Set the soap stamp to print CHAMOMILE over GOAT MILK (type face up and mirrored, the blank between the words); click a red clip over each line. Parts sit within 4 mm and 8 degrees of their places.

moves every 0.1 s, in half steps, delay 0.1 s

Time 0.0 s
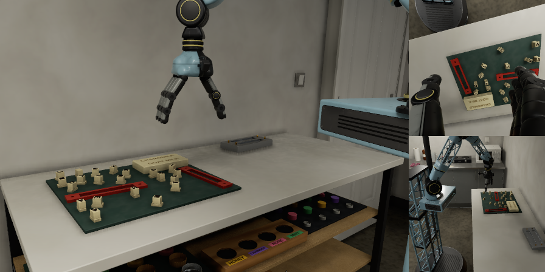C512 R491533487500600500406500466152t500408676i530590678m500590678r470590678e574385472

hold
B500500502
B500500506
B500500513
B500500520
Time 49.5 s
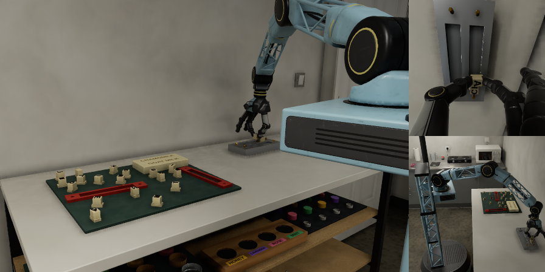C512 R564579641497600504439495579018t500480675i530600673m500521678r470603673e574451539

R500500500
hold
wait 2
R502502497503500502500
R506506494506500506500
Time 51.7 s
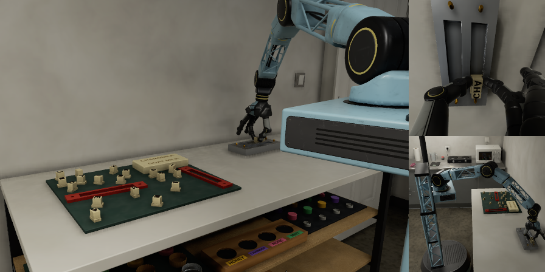C512 R566583641494600507439491579021t500479675i530600673m500523678r470603673e577451539

Rt500493500i500502499m500505499r500501499
Rt500488501i500512493m500507500r500511493
Rt500486501i500518489m500506500r500514490
Rt500487501i500518488m500502500r500514490
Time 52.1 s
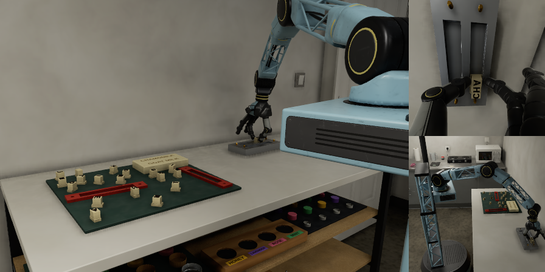C512 R565583641494600507439491579033t500473675i530611667m500529678r470612667e577451539

Rt500489501i500512491r500511491
Ri500507494r500508493
R501500498t500493502i500504497
R501490498t500500501i500503498r500503498
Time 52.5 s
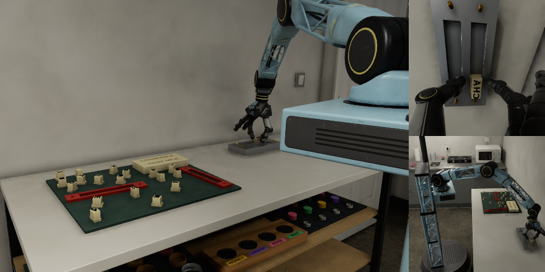C512 R566583641494600507439491579042t500464676i530623658m500529678r470623658e577451540

R500474500t500503501
R500462500t500505500
R496464495t500504500
R489476483500498500500
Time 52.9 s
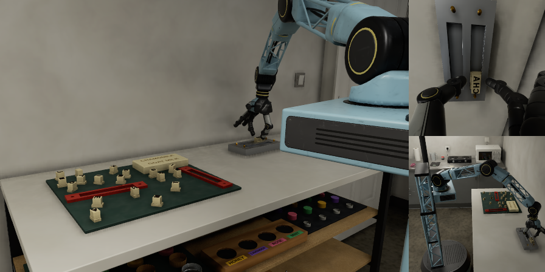C512 R566577640494600507439491579039t500467676i530625657m500529678r470625657e577447538

R478486464500496500500
R466492439500492500500t500501500
R453492416500490500500
R441494396498488499500
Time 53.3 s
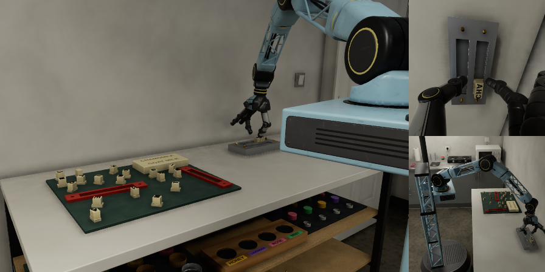C512 R559575629494600507435490575038t500468676i530625657m500529678r470625657e574436533

R435498385498486499500e459430454
R432500381498486499500
R432498381498486499500
R433498384497486498500
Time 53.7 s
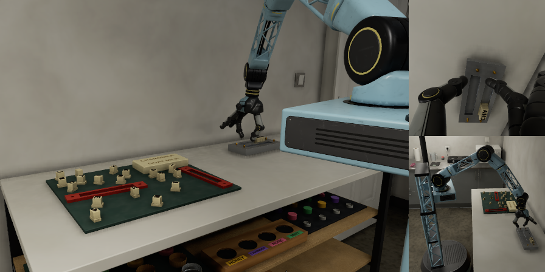C512 R546574604494600507428491568038t500468676i530625657m500529678r470625657e566421522

R431500383496486499500
R430500382497486501500
R432500381498486499500
R434500382498486499500
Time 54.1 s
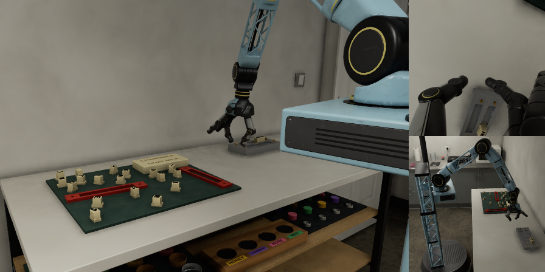C512 R532574579493600505421491561037t500468676i530625657m500529678r470625657e558412512

R432500381498486499500
R432500381498486499500
R432502381497486498500
R431504383497486498500
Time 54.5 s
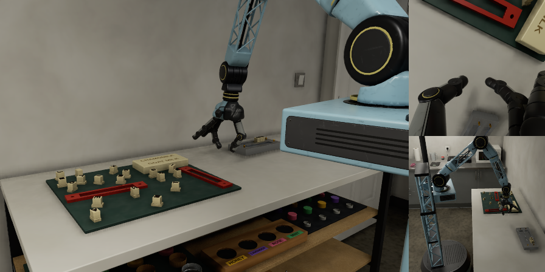C512 R518574554494600504415492553037t500468676i530625657m500529678r470625657e549405502

R433506384498486499500
R434506382498486499500
R432506381498484499500
R432508381498484499500
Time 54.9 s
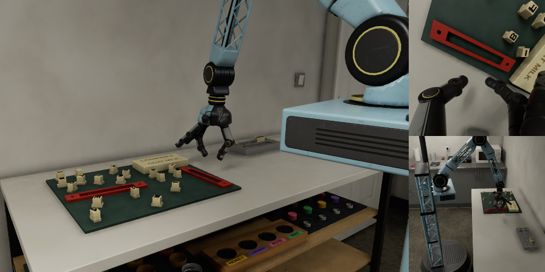C512 R504576530494600503410493543037t500468676i530625657m500529678r470625657e538402490

R432508381498486499500
R432508381500486500500
R431508383500486500500
R432508381498486499500
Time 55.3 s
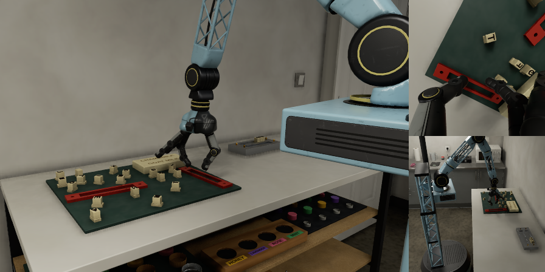C512 R491578505494600503406494534037t500468676i530625657m500529678r470625657e526401476

R432508381498486499500
R432508381498486499500
R436508386500486500500
R441506394500486500500e455506423
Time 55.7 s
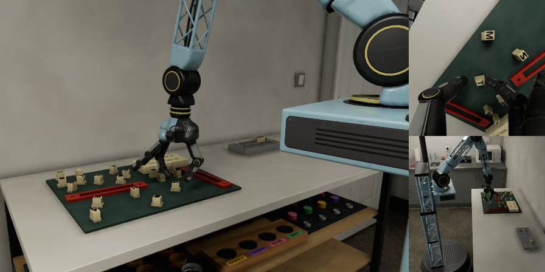C512 R477579480495600502403495524037t500468676i530625657m500529678r470625657e514401460

R450504412499488502500e465506434
R460502433497492501500e475504450
R475502457e485504471
R487500477500498500500e494502487
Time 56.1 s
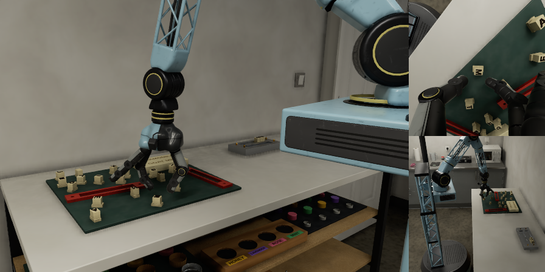C512 R469580465495600501402495518037t500468676i530625657m500529678r470625657e508403448

R497500491e499500497
Re502500501
hold
hold
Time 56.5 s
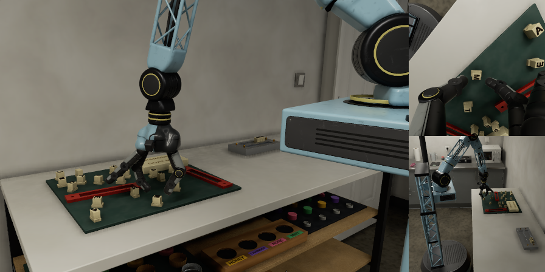C512 R468580464495600501402495518037t500468676i530625657m500529678r470625657e508403448

hold
hold
R499516502t500504500m500497500
R496532502t500506500m500495500
R498536503t500506500
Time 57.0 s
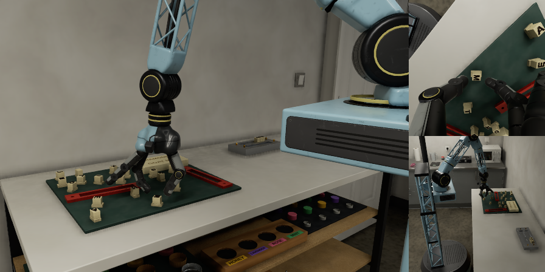C512 R468583464495600501402495518032t500471676i530625657m500526678r470625657e506405449

R499526502t500506500m500495500
R502514501t500506500m500495500
R500504500t500506500m500495500
Rt500506500m500495500
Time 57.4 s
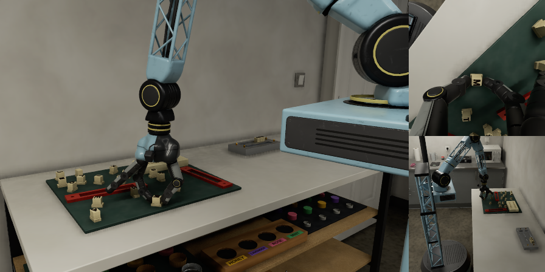C512 R468587464495600501402495518020t500478676i530625657m500521678r470625657e504408450

Rt500502499m500499499
Rt500504498i500498502m500494498r500498502
R500498500t500504498i500494505m500492497r500494505
R500488500t500505498i500491507m500491497r500492507
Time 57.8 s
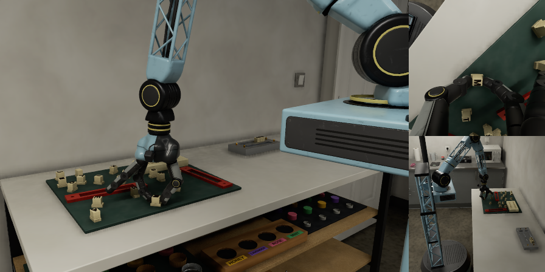C512 R468587464495600501402495518018t500479676i530622659m500521678r470622659e504408450

R500474500i500492506r500492506
R502458501i500492506r500492506
R503448502500502500500i500492505r500493505
R507452512i500492505r500492505
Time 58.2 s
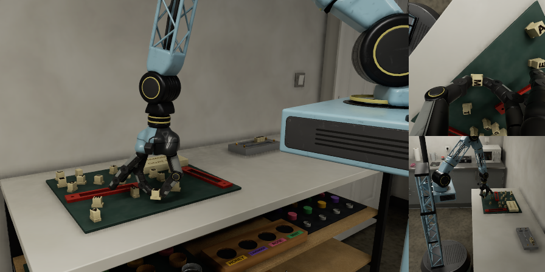C512 R468579464495600501402495518018t500479676i530611667m500520678r470612667e509402448

R514464526498504499500i500492505
R528476552498506499500i500492505r500495503
R542482578500510500500r500495503
R555488601500512500500
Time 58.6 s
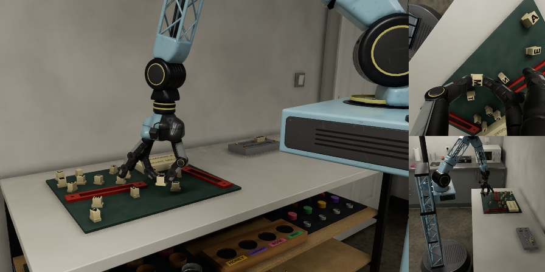C512 R473573474495600501403495523018t500479676i530602673m500520678r470605671e516397453

R564496617500514500500
R570500626500516500500i500499500r500497501
R571500628500516500500
R570500626501514498500
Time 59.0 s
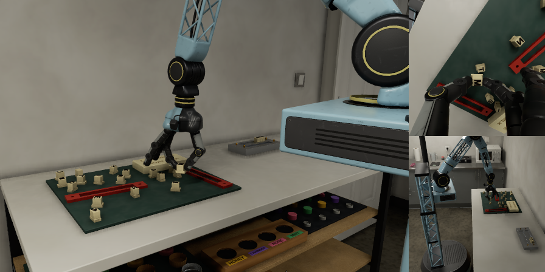C512 R487572500495600501406495533018t500479676i530600674m500520678r470601673e526397470

R570500626501514498500e541510568
R570500626500516500500e544512568
R570500626500516500500
R570500626500516500500
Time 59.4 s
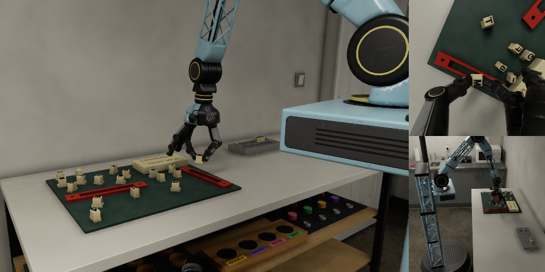C512 R501573526495600502410495543018t500479676i530600674m500520678r470601673e535400485

R569500625503514499500
R569500625503514499500
R569500625502516501500
R570502626500516500500
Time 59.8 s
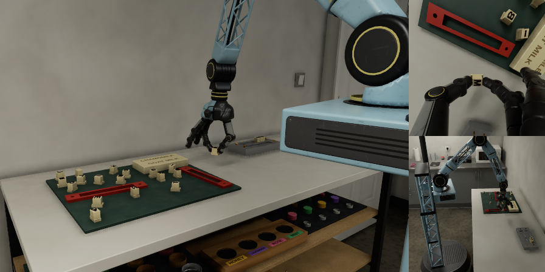C512 R515573552496600503415495552018t500479676i530600674m500520678r470601673e545404498

R570502626500516500500
R569502625503516499500
R570502626503516499500
R570504626502514501500
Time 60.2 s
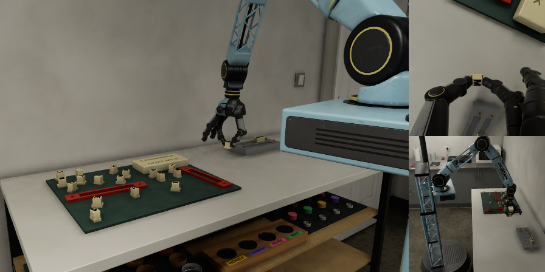C512 R529573579496600503422495562018t500479676i530600674m500520678r470601673e553412511

R570504626502514501500
R569502625502516501500
R569502625503516499500e528560552
R569504625503516499500e528566552
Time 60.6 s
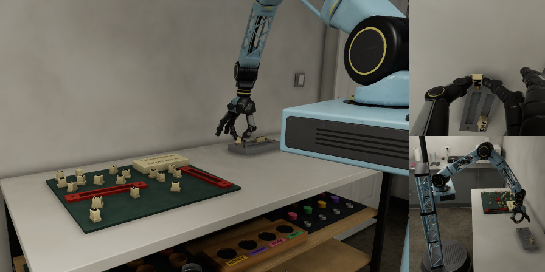C512 R543574605496600503429495570018t500479676i530600674m500520678r470601673e561424522

R568504622503514499500e532570553
R565502615502514501500e533574551
R560502605502512501500
R544502582503510499500
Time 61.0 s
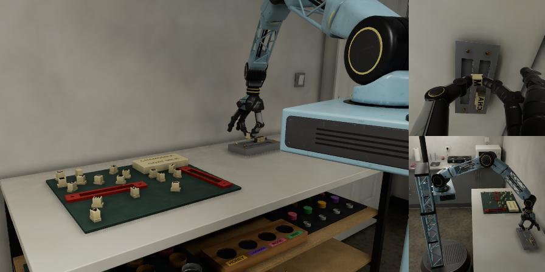C512 R556574630497600503436495577018t500479676i530600674m500520678r470601673e567439533

R532502560503508499500
R517500533
R509500515
R502510504
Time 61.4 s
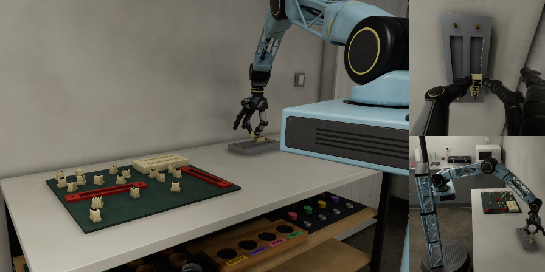C512 R561575638497600504439495579018t500479676i530600674m500520678r470601673e570447537

R500520500
R498524499
R500520500
hold
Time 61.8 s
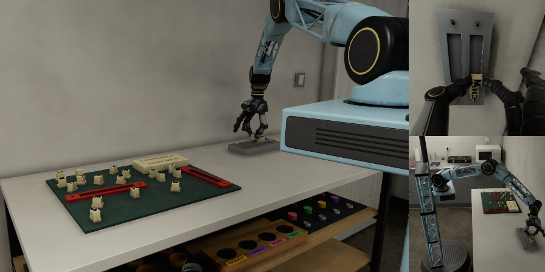C512 R561579639497600504439495579018t500479676i530600674m500520678r470601673e570449538

hold
R498500499
R498500499
hold
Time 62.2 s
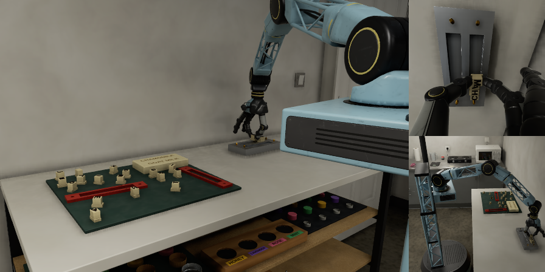C512 R561579638497600504439495579018t500479676i530600674m500520678r470601673e570449538

hold
R504504498
R507508497501502503500
R507508497
R503506499
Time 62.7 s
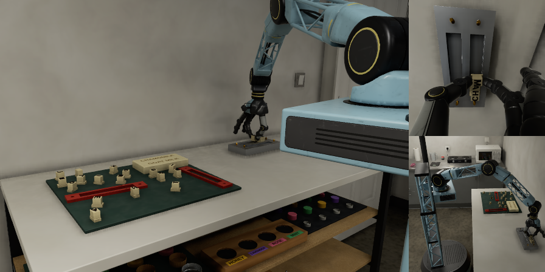C512 R562581638496600504440494579018t500479676i530600674m500520678r470601673e571449538

R500506500
R500508500
R502506501
R502508501
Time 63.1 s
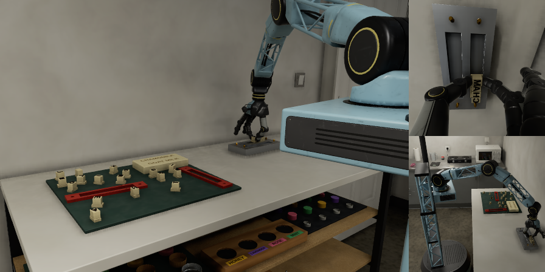C512 R562582638496600505440494579018t500479676i530600674m500520678r470601673e571450538

R502508501
R502506501
hold
hold
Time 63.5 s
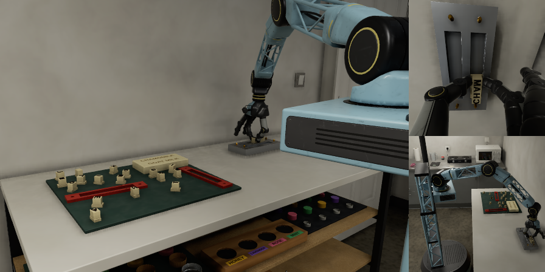C512 R562583638496600504440494579018t500479675i530600674m500520678r470601673e571451539

Rt500502500m500496499
Rt500500501m500499500
Rt500499500m500501500
hold
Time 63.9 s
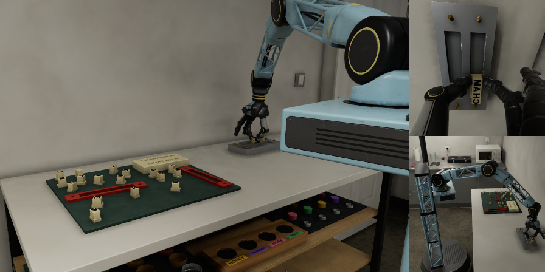C512 R562583638496600504440494580019t500479676i530600674m500521678r470601673e571451539

Rt500498500m500501500
hold
Rt500493500i500502499m500504499r500502499
Rt500488501i500513493m500508500r500512493
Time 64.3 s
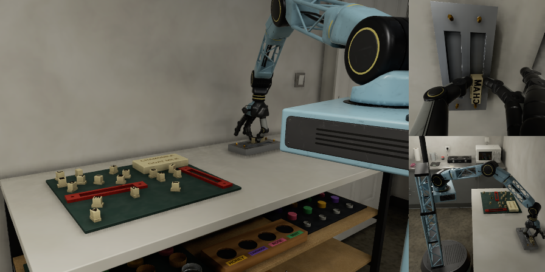C512 R562583638496600504440494580021t500479675i530600674m500523678r470601673e571451539

Rt500486501i500518489m500507500r500515490
Rt500487501i500516489m500503500r500515490
Rt500489501i500510492r500511492
Rt500491502i500507494r500508494
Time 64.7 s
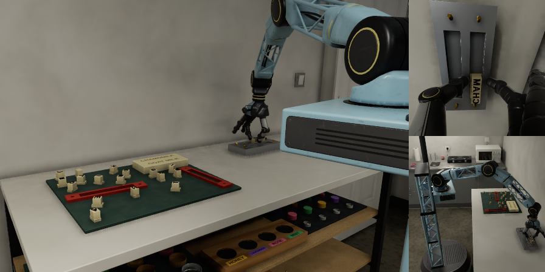C512 R562583639496600505440494579037t500469675i530618663m500529678r470617663e571451539

R501500498i500505496r500506495
R501490498t500499501
R500474500t500502500
R500464500t500505500
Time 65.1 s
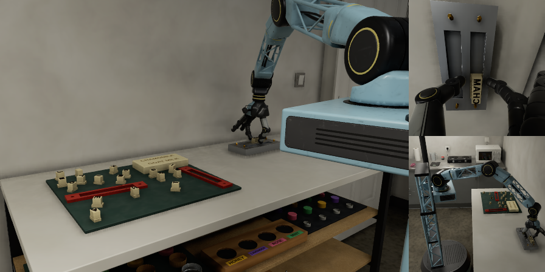C512 R562582638496600504440494579043t500463676i530624658m500529678r470624658e572450538

R493464496t500505499i500501499
R486476486500498500500
R468486472500494500500t500502500i500502498
R449492454500490500500
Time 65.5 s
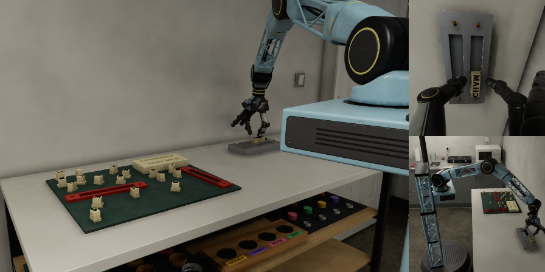C512 R561576637496600505439493579038t500468676i530623659m500529678r470624657e570444536

R426494434500486500500
R410494419498482499500
R398496411498480499500
R396500410498480499500
